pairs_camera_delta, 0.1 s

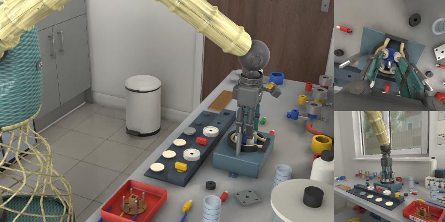R 241 52 1340, 0 89 45, -44 40 -80, 42. Camera 747, 1 -90 -45

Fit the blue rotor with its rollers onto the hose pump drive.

position x=+0 y=+0 z=+1 grip=+15
